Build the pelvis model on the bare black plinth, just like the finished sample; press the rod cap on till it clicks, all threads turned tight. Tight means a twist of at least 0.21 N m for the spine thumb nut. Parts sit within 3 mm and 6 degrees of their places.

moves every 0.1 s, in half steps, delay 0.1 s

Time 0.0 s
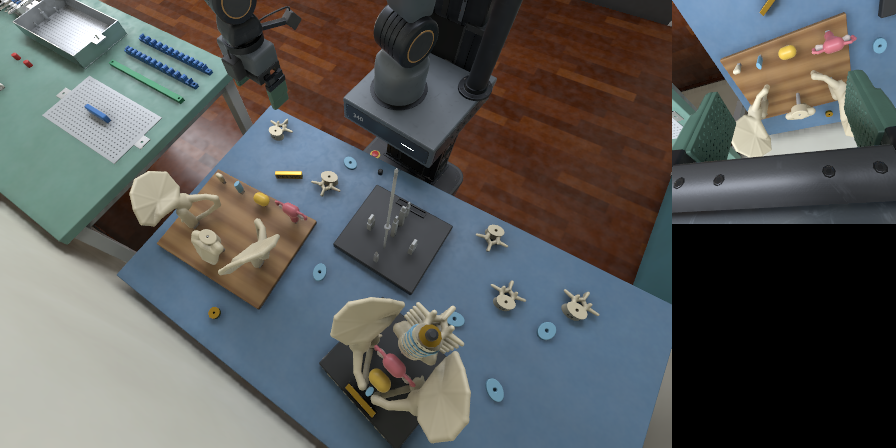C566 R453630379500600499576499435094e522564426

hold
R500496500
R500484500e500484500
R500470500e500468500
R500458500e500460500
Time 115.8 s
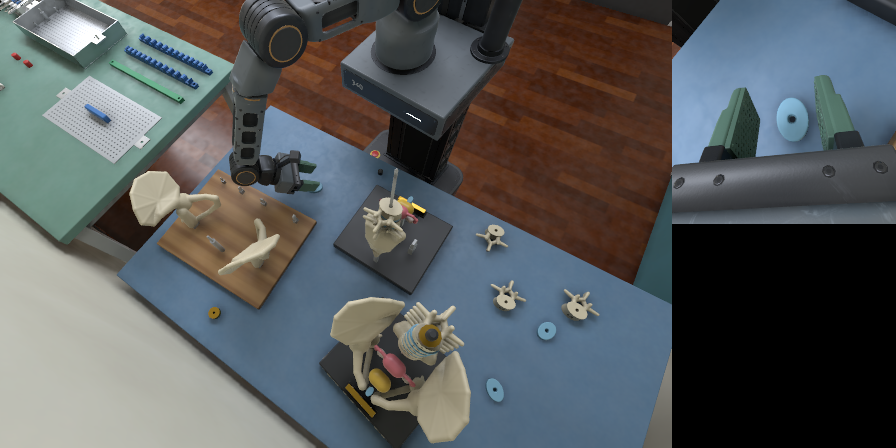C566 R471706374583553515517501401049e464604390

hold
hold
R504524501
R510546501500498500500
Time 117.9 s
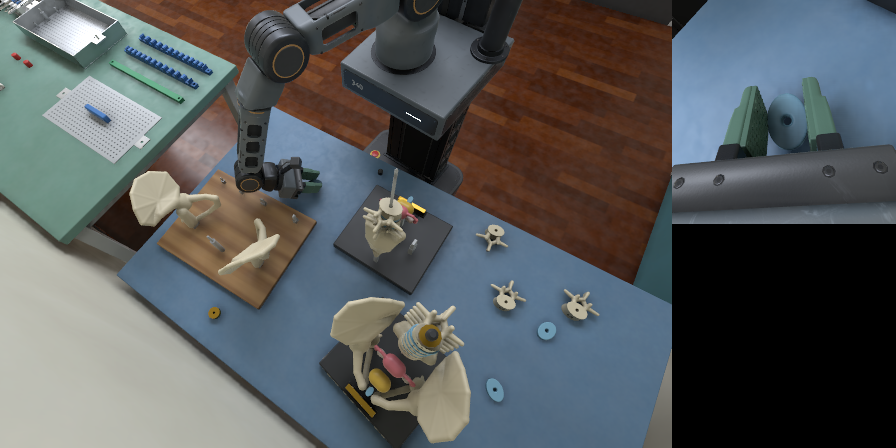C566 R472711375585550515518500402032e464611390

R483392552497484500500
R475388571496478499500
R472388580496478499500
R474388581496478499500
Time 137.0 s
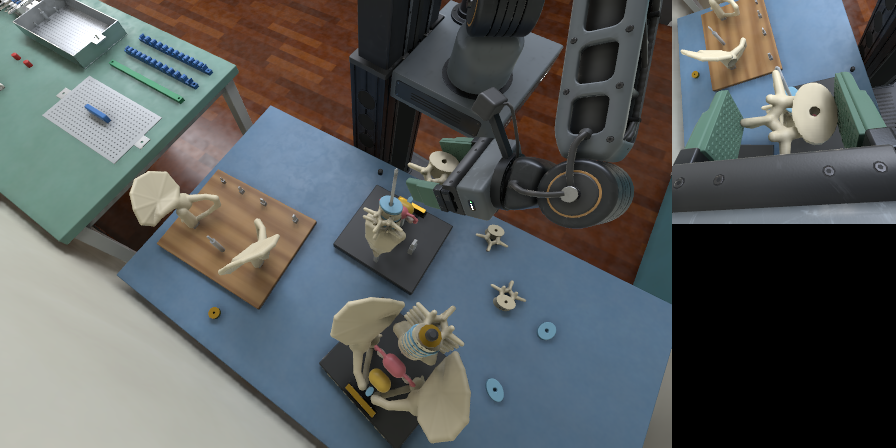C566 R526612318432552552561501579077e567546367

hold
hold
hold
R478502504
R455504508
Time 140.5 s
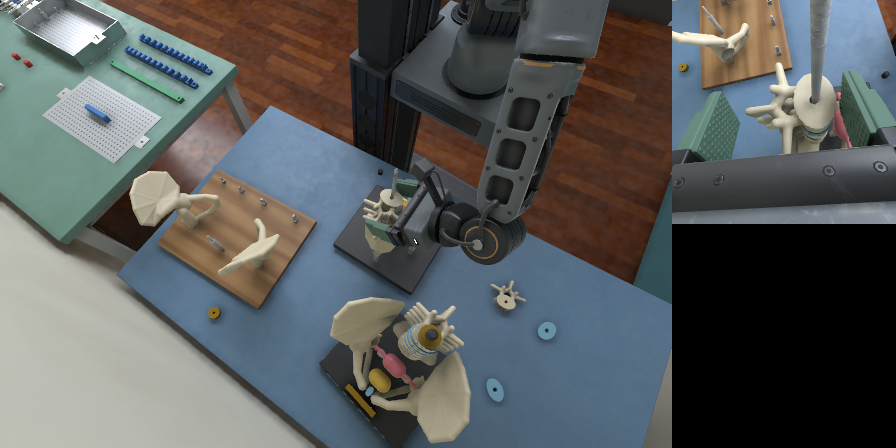C566 R514644319429549550557500582087e560559353

R559480467488516492500
R563500471472536480500
R559518472462550474500
R554530473459558474500
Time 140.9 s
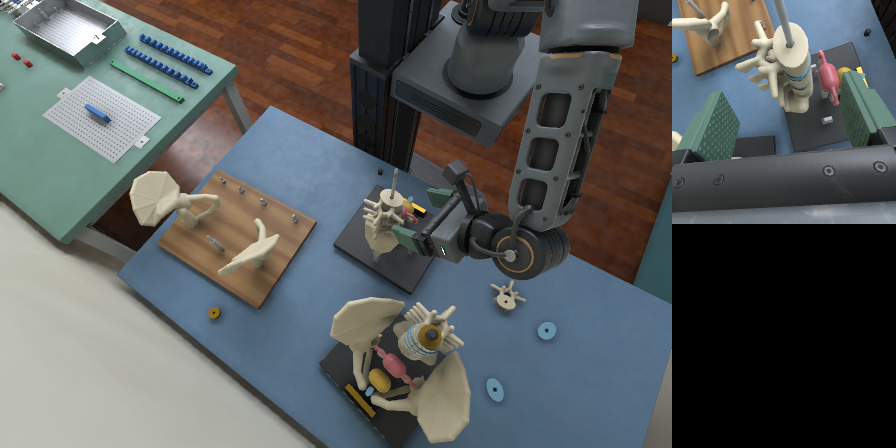C566 R527641312444563554572505570087e563559352

R549536474460560473500
R547538475463562472500
R545538476467564471500
R544538475471566469500
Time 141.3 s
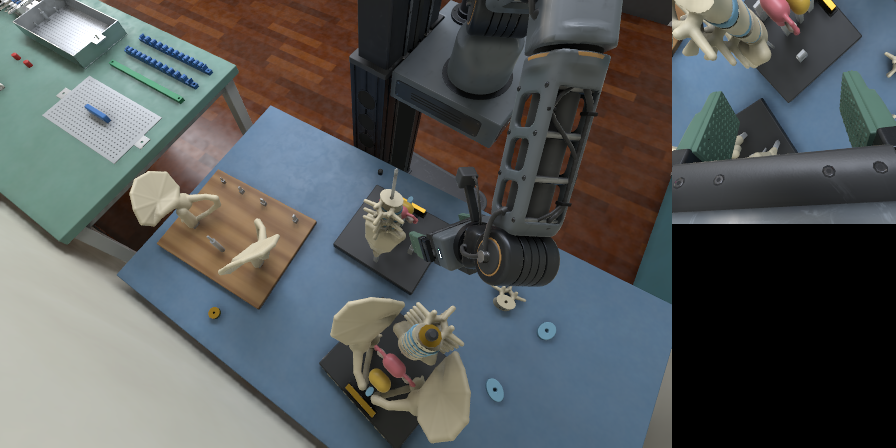C566 R538649306482585550595503530087e560560352

R544540472474568469500
R542540471477570469500
R542542468481572470500
R540542464484574470500
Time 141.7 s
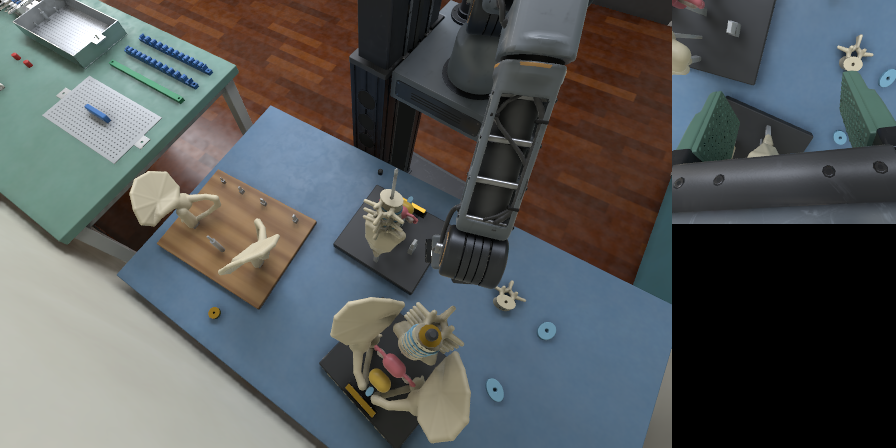C566 R547657300524592532596481480087e555562351

R540544458487574470500
R537544450491576468500
R535546443495578469500
R533546436498580469500
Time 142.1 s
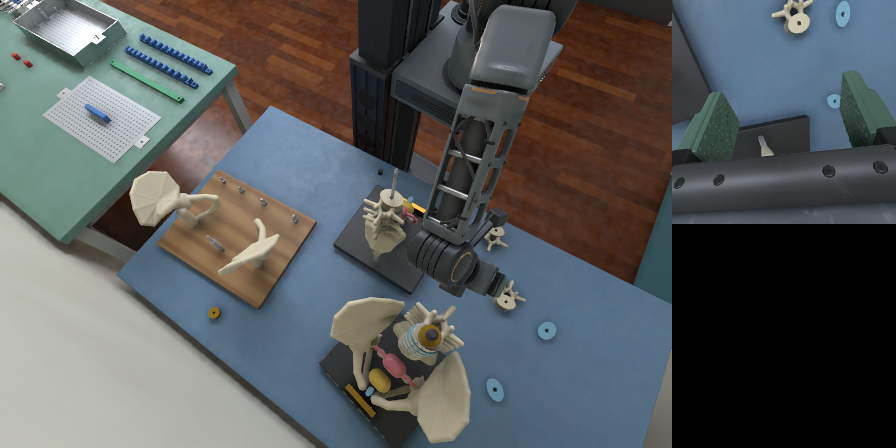C566 R557668288557582499560458432087e549569348

R531548432499580467500
R530552427502582464500
R528554423505580464500
R528556418506580463500
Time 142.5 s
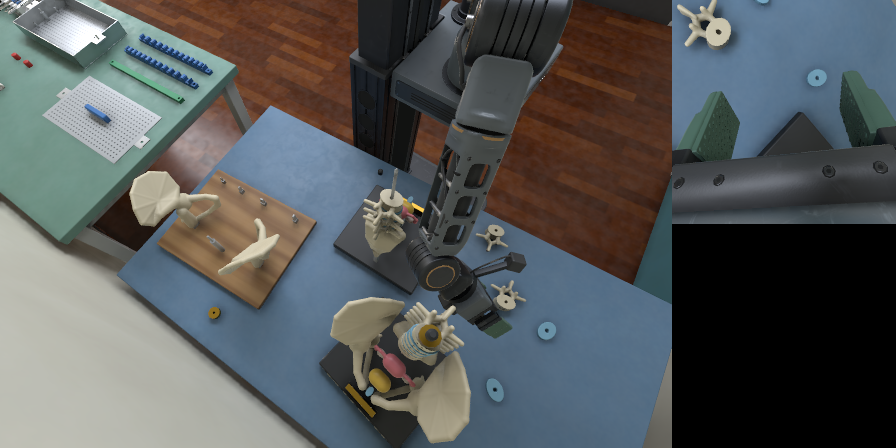C566 R563677275565569468507452412087e548576344

R523558416506580463500
R522562415508582464500
R519564415509582463500
R518562417509580463500
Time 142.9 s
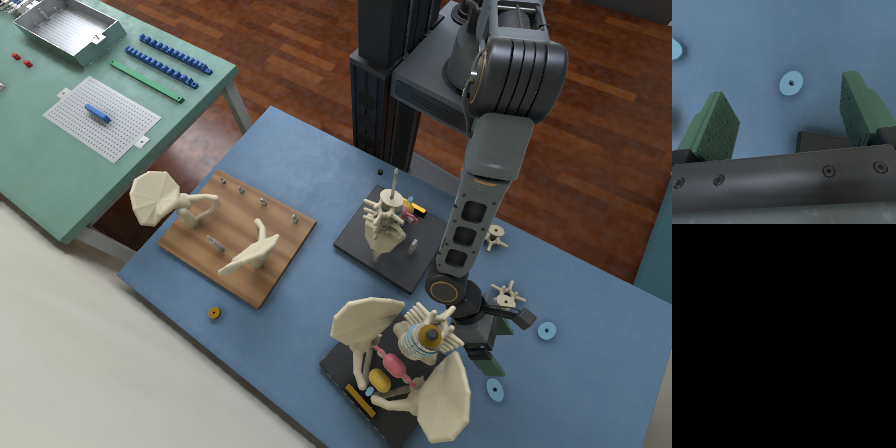C566 R569690256553556436445464424087e552590336

R515560423509578463500
R516554431509574463500
R512546447508562467500
R509534465506544476500
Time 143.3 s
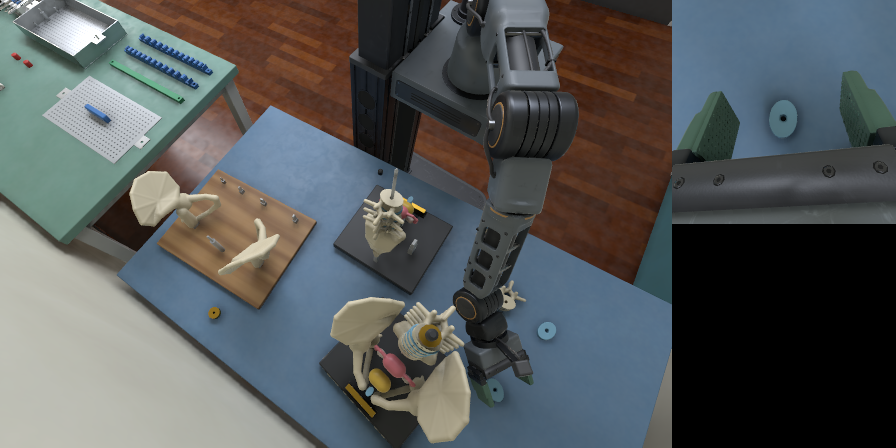C566 R573702240526550417407490465087e562606331

R504520480503528484500
R501508493
R500504500501504499500
R499502501
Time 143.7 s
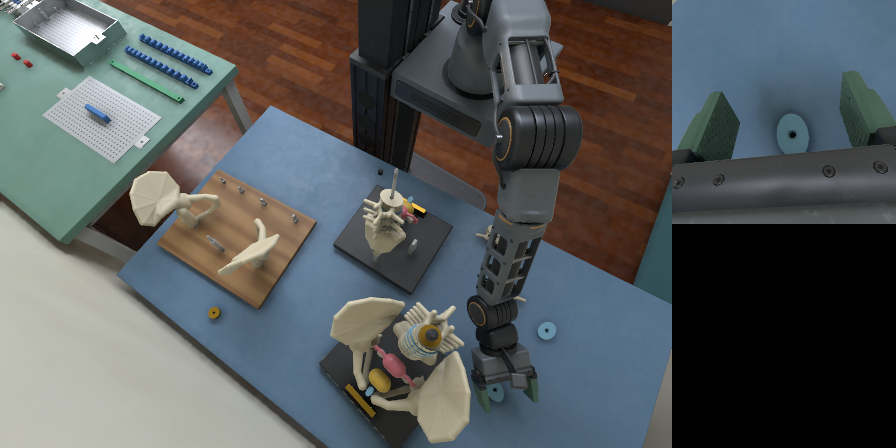C566 R574705237517550415402500481087e567613331

hold
R499500501500500500463
hold
hold
hold
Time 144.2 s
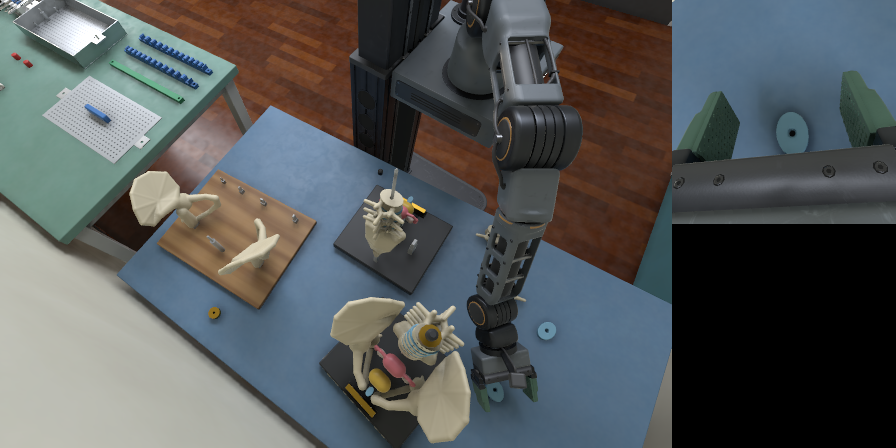C566 R574706237516550415402500481087e567613331

hold
hold
hold
hold
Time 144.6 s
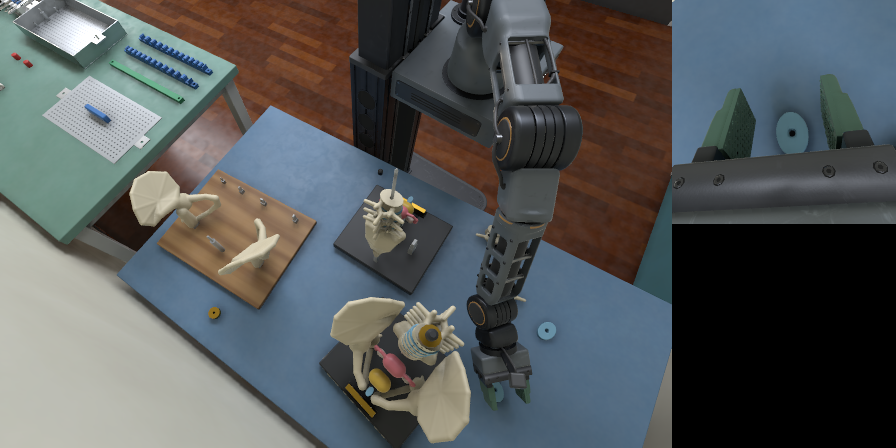C566 R574706237516550415402500481052e567613331

R500504503500496500500
R501512511500490500500
R498524514500490500500
R499538510
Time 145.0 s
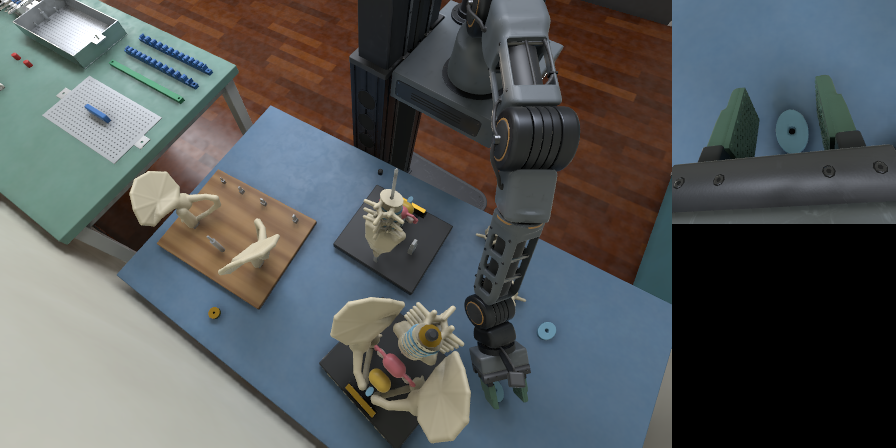C566 R574707238519550416402500478050e566614331

R500542503
R501536501
R500520500
R500508500
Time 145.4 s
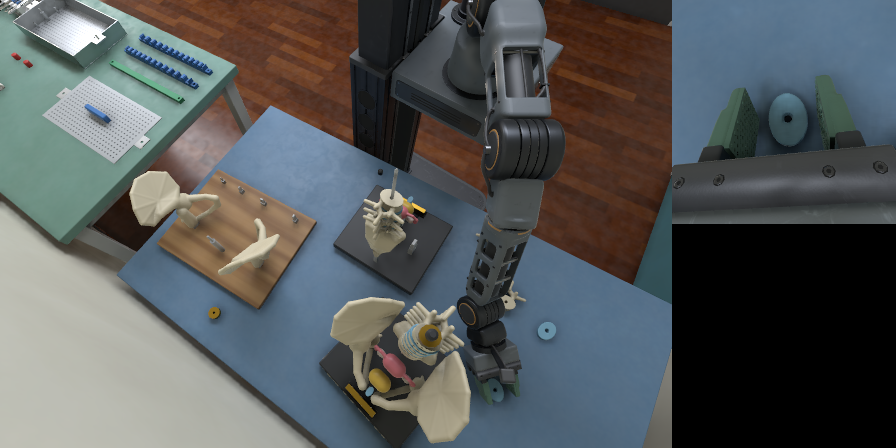C566 R573715239521550416403500476050e566621331

hold
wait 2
R500500500500500500460
R500500500500500500460
R500500500500500500460
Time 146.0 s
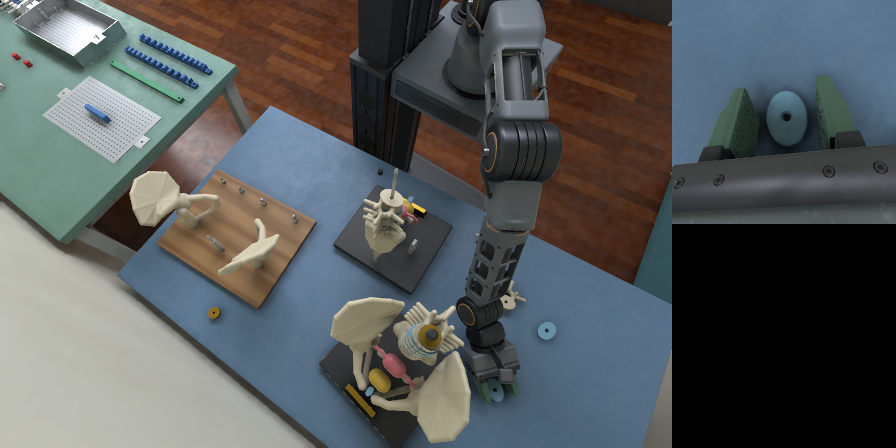C566 R573716239521550416403500476050e566623331

hold
R500500500500500500460
hold
hold
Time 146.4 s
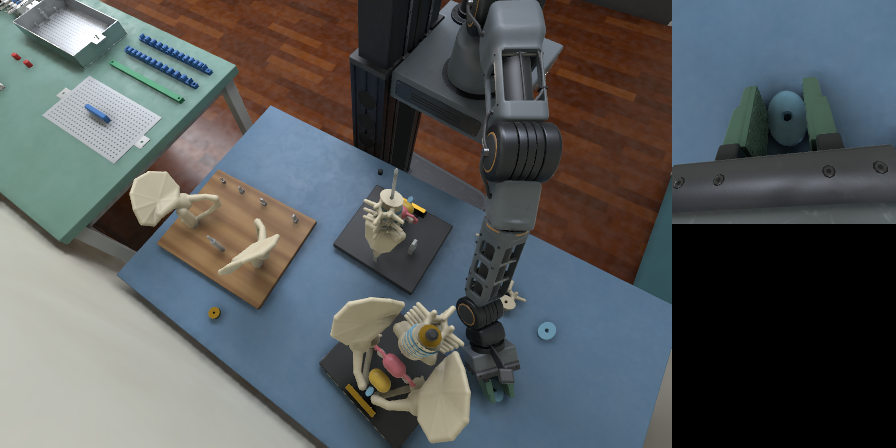C566 R573716239521550416403500476032e566623331

hold
R501488501
R501468501
R500440506501496501500
R495416514503492503500
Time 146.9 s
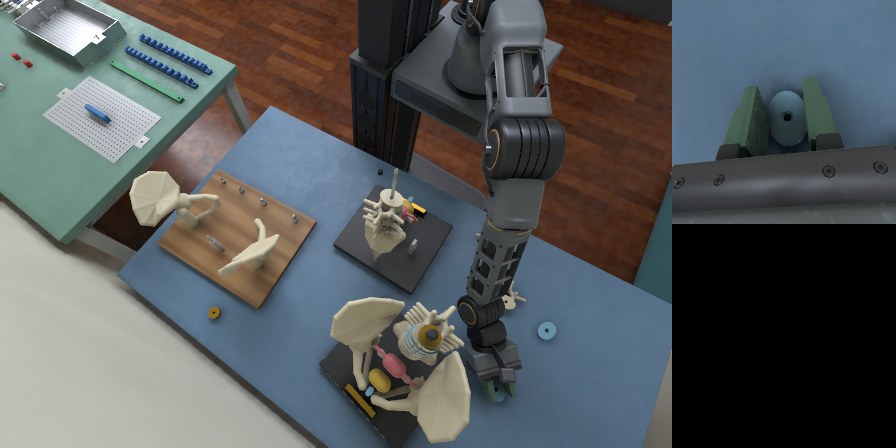C566 R574713239521550416403500476032e566619331

R488398529503486505500
R479390548505476507500
R475388561507472507500
R473390567509472505500
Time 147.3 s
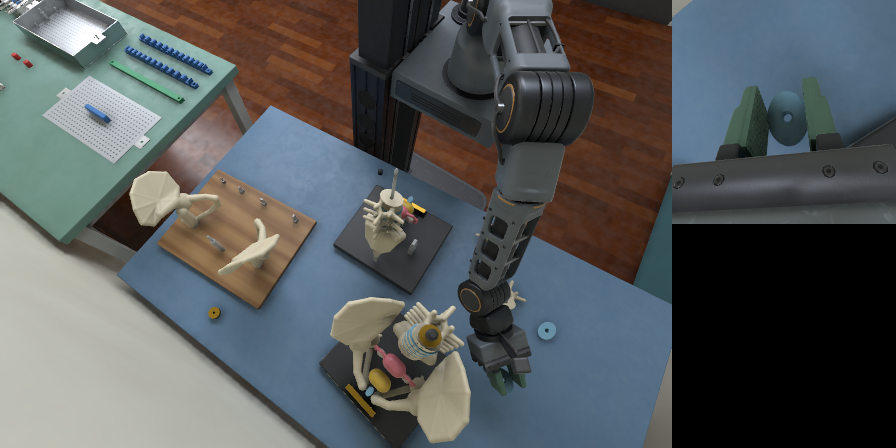C566 R571692246528553420406497466032e562595333

R472390571507472504500
R469390571506474505500
R463390569505476507500
R457392566502476507500
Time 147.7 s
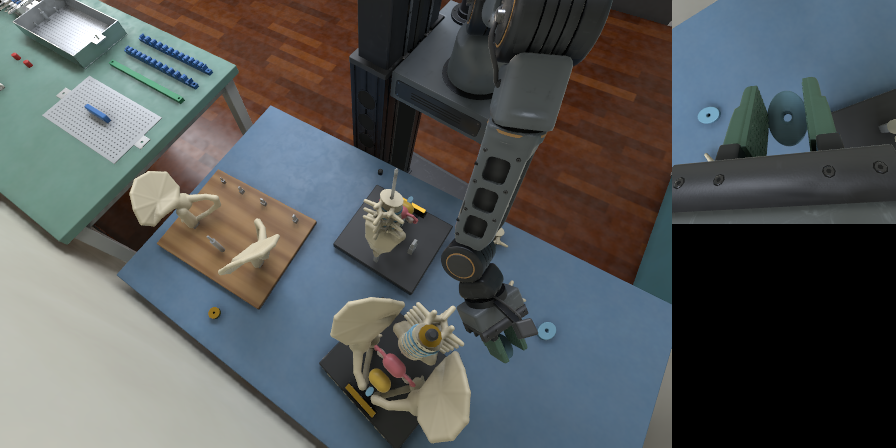C566 R565668260540557429415495448032e556570345

R449398564502478507500
R437400562500480506500
R429404562502482504500
R420412566503486503500
